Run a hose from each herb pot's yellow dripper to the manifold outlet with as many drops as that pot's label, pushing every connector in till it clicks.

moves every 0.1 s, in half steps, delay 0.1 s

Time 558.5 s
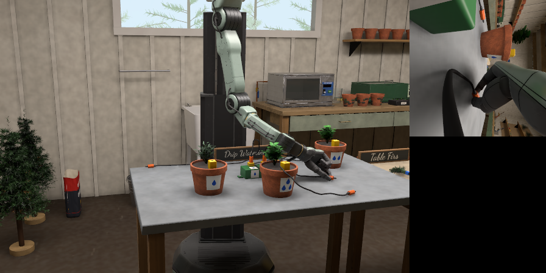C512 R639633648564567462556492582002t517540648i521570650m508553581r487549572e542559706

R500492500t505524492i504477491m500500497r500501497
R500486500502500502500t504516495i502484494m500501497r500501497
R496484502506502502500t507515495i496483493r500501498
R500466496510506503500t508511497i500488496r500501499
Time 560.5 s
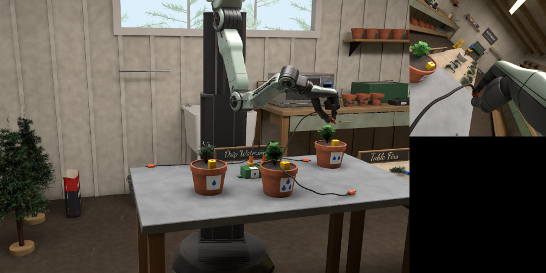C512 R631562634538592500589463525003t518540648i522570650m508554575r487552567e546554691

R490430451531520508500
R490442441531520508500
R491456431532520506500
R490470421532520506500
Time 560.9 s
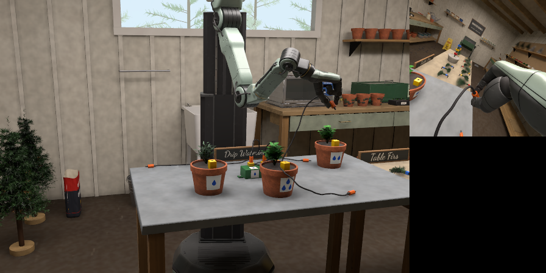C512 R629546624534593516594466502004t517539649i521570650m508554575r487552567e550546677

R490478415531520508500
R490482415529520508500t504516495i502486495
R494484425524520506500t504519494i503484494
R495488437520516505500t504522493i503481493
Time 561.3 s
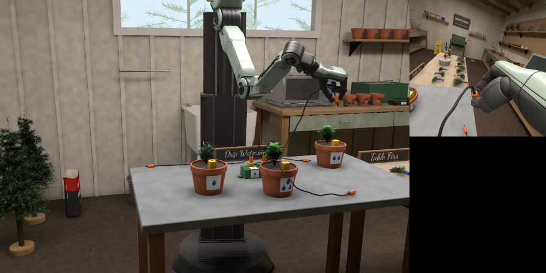C512 R627540607532588534594473480004t518539649i521570650m508554575r487552567e552535661

R495492456514512505500t505524491i504479491
R496494472508508503500t505527490i504476490
R497498484504506502500t505525491i504478491
Rt505517495i502485495
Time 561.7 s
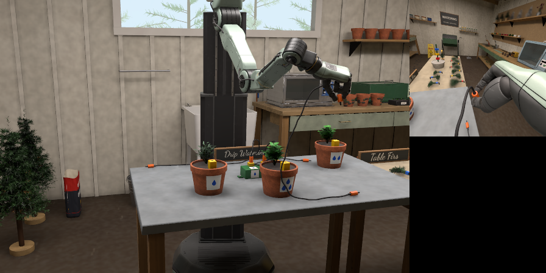C512 R626538596533585542593479469003t517540648i522570650m508554575r487552567e552528654

Rt505513497i502490497
hold
Rt504513496
hold
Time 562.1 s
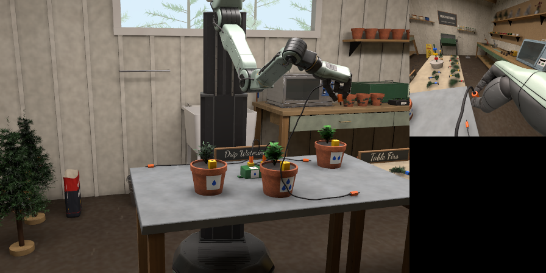C512 R626538595533585542592480467003t518539649i522570650m508554575r487552567e552528653

hold
hold
R500508500e500504498
R500522500e500520498
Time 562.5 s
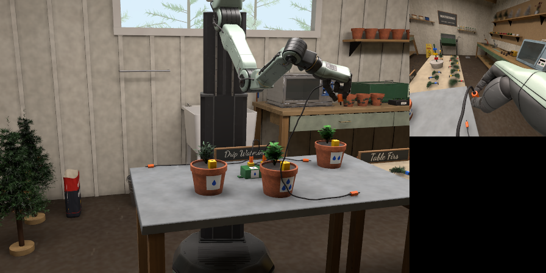C512 R626538595533585542592480468003t518539648i522570650m508554575r487552567e552528653

R500538500e500536498
R500550498e500544500
R500550498e500542500
R500542500e500540500
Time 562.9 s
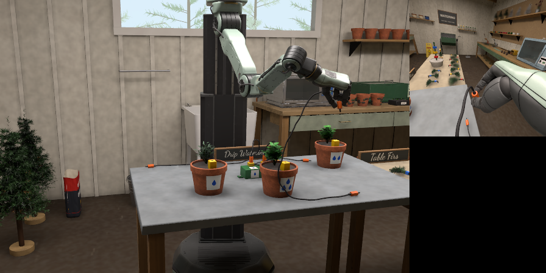C512 R626546595533585542593480468003t518539648i522570650m508554575r487552567e552535654

R500536502e500538498
R500536502e500538498
R500528500e500534496
Re500522494
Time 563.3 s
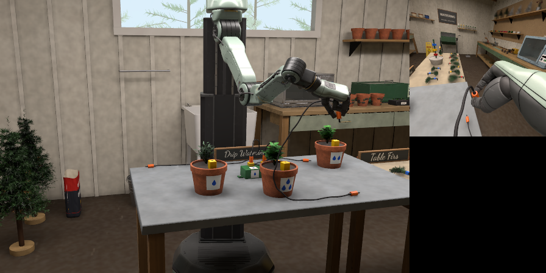C512 R626555595533585542593480468003t518539648i522570650m508554575r487552567e552543654

hold
hold
R500502502502500500500
hold
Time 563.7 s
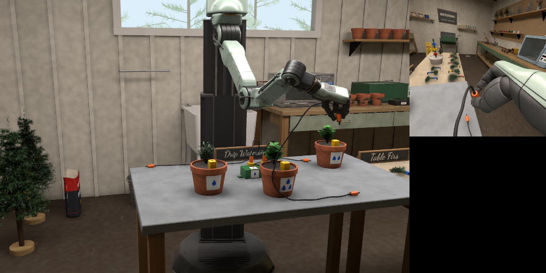C512 R626556595533585542592480468003t518539648i522570650m508554575r487552567e552546653

hold
R502506504500502500500
R503512510502506502500
R509524519506512504500
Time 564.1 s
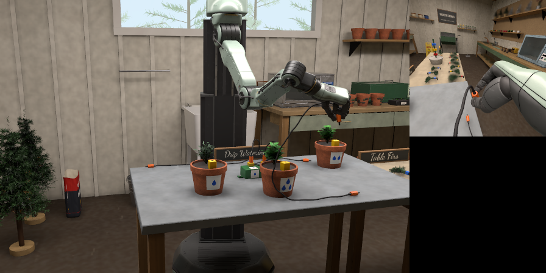C512 R626557596533584542592480467003t518539648i522570650m508554575r487552567e552547654

R512534525510516505500
R514548531514522507500
R515556535514524507500t504512497i501490497
R506556533514522507500t504513496i501489496
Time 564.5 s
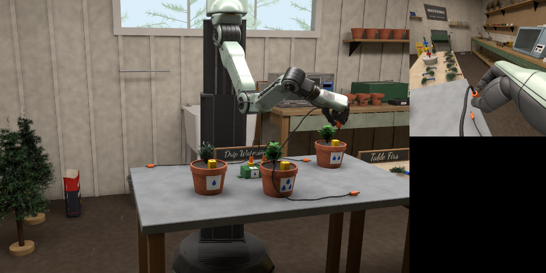C512 R628564601535583544588487455003t518539648i522570650m508554575r487552567e552554661

R490552525514518507500t504512497i501490497
R471546512512512503500
R456540501510504501500
R439532487510498499500
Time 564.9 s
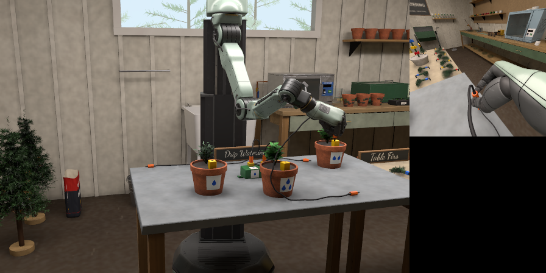C512 R627576606538580547581496442004t519539649i522571650m508554575r487552567e549561670

R427526479508494497500
R422522474508490497500t503513496i502488496
R422518472508488497500t503515495i502486495
R424516470508488497500t503518494i502483494
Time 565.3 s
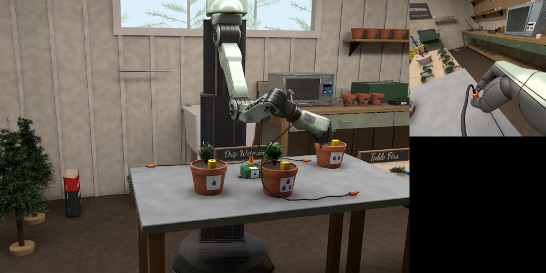C512 R612582603537576554584498445004t519539649i522571650m508554575r487552567e543561667

R426514468510490497500t503520493i503481493
R430512469510490495500t504523492i504479492
R432510467510488495500t504525491i504477490
R440512469510490497500
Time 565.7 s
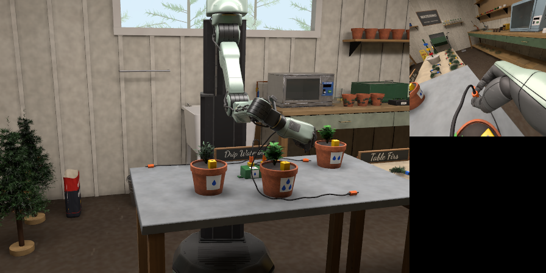C512 R595585596536570562588498452003t518540648i522570650m508554575r487552567e536554657

R450512476508492499500
R463512483506494498500i504477491
R475508488504496500500
R486506493
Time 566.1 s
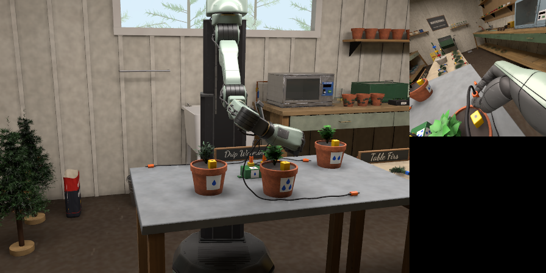C512 R584587591534564569591498457003t517540648i521570650m508554575r487552567e532543647

R496504498t506522492i504480492
R500504500t505514496i502487496
Rt504511497i501490497
Rt504511497
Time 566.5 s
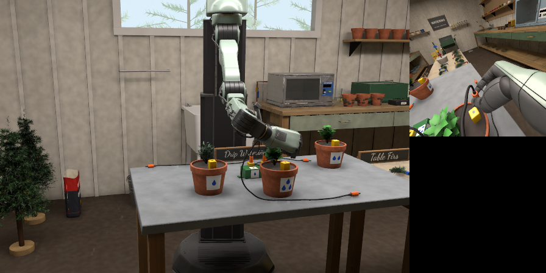C512 R582588590533564570591499458003t518540648i522570650m508554575r487552567e531540644

hold
R500500500500498500500
hold
hold
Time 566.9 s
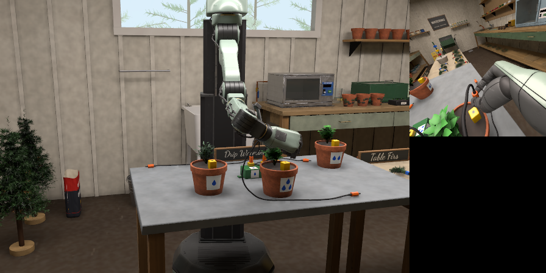C512 R582588590532564570591499459003t518540648i521571650m508554575r487552567e531540644

R498500502
R489502511496500498500
R480508521492500495500
R476512524492502495500t502512497i502488496
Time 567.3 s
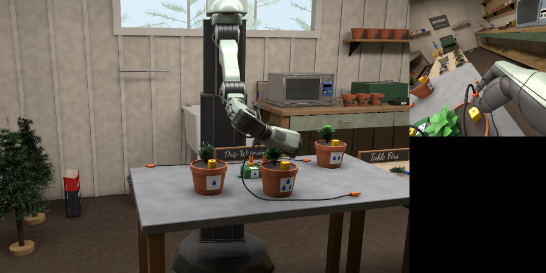C512 R581588591532564569591498459003t518540648i521571650m508554575r487552567e531542646

R476514524494500496500t502511497i502489496
R489516517496500496500
R502514506
R506510502i501490497
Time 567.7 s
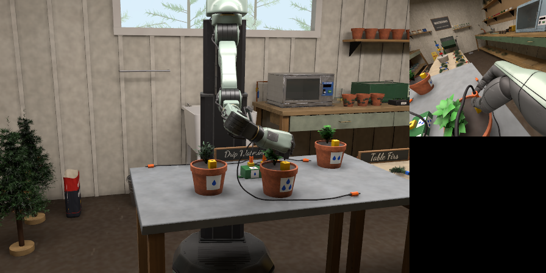C512 R577591596535567566591493459004t518539648i522570650m508554575r487552567e528550653

R506510502
R504510502
R500508500
R500510500
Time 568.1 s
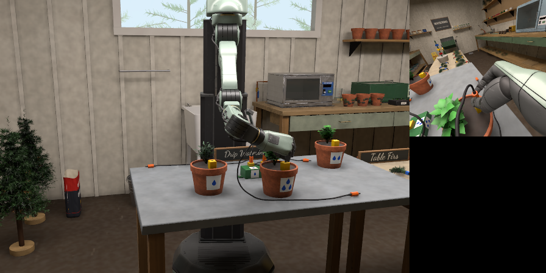C512 R578594596535567566591493459004t518539648i521571650m508554575r487552567e529550653

R500510500t502514496i502487496
Rt502517495i503485495
R502502500t501519494i503482494
R502502500t501522493i503480493
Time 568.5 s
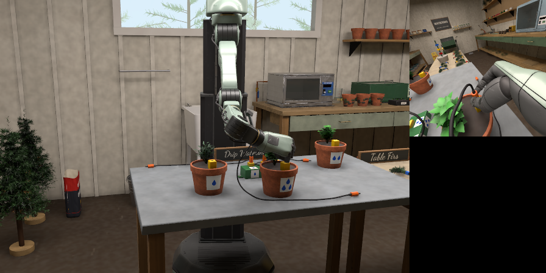C512 R578595596535567566591493459003t520539648i522571650m508554575r487552567e528550652

Rt501524492i503478491
Rt501525491i504477490
hold
hold
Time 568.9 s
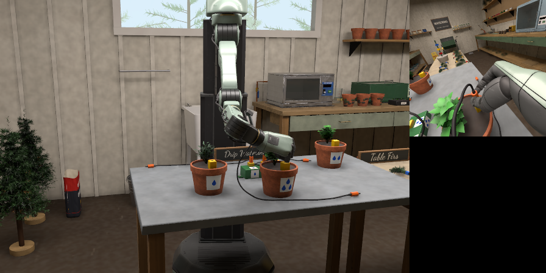C512 R578594596535567566591493459003t520540648i521570650m508554575r487552567e528550652

hold
hold
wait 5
Rt500525491
hold
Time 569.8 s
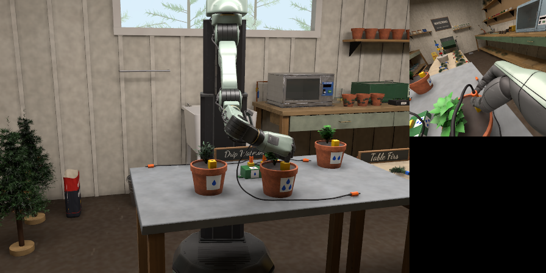C512 R578594596535567566591493459003t520540648i521570650m508554575r487552567e528550652

hold
hold
hold
hold
hold
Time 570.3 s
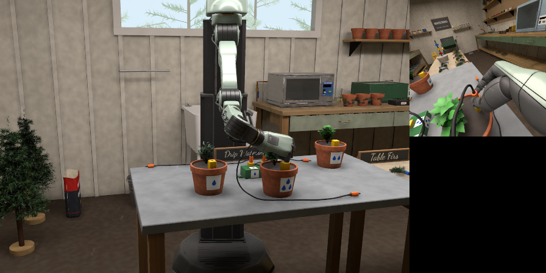C512 R578594596535567566591493459003t519540648i521570650m508554575r487552567e528550653

hold
Rt499525491
hold
hold
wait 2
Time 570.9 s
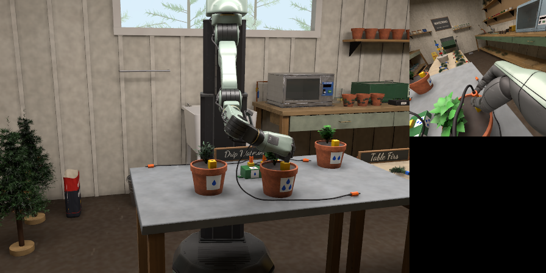C512 R578594596535567566591493459003t519540648i521570650m508554575r487552567e528550652

hold
hold
hold
hold
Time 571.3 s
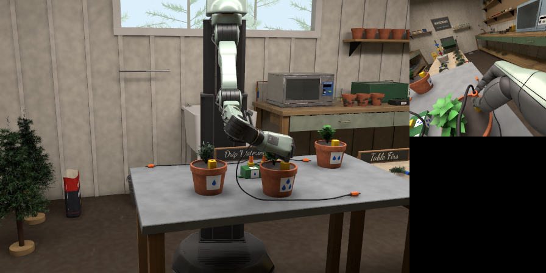C512 R578594596535566566591493459003t519540648i521570650m508554575r487552567e528550653

hold
hold
hold
hold
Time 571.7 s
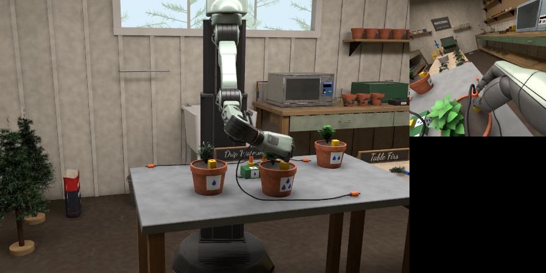C512 R578594596535566566591493459003t519540648i521570650m508554575r487552567e528550653

hold
hold
Rt498525491
hold
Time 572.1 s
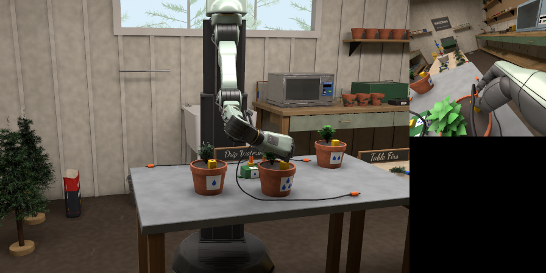C512 R578594596535566566591493459003t519540648i521570650m508554575r487552567e528550653

hold
hold
hold
hold
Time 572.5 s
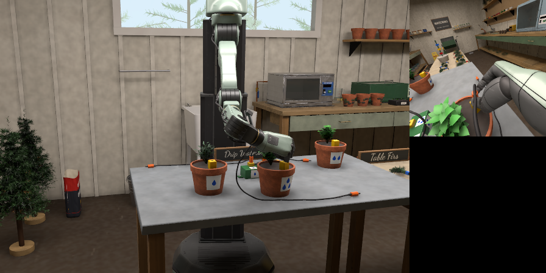C512 R578594597535566566591493459003t519539649i522570650m508554575r487552567e528550653

hold
hold
hold
hold
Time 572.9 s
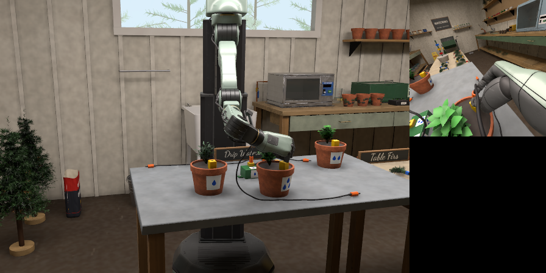C512 R578594597535566566591493459003t519539649i522570650m508554575r487552567e528550652

hold
hold
hold
Rt508522493i504480492
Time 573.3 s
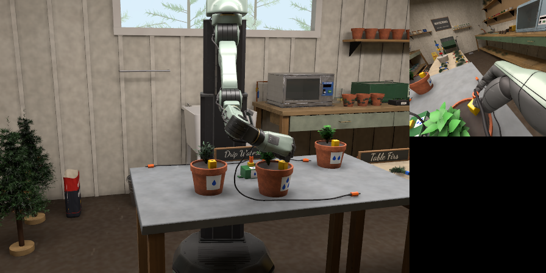C512 R578594596535567566591493459001t510541647i522569649m508554575r487552567e529550652

Rt510514497i502488496
Rt510510498i501492498
Rt510510498
hold
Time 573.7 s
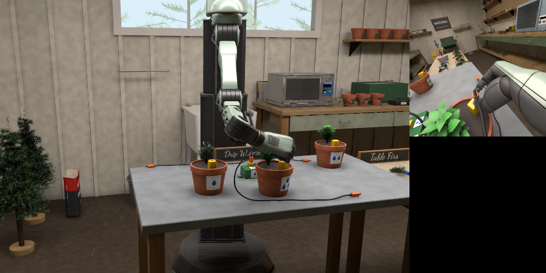C512 R578595596535567566591493459002t512541648i522570650m508554575r487552567e529550653

hold
hold
hold
hold
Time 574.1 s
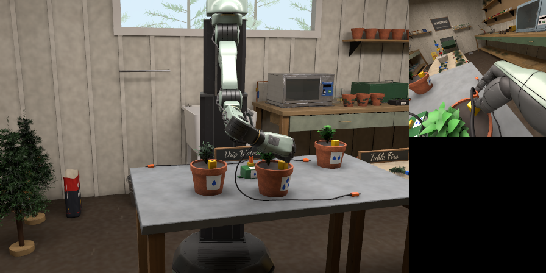C512 R578595596535567566591493459003t515540648i522571650m508554575r487552567e529550653

Rt506512497i502488496
Rt506515496i502486495
Rt506514496i501487495
Rt506511497i501490497
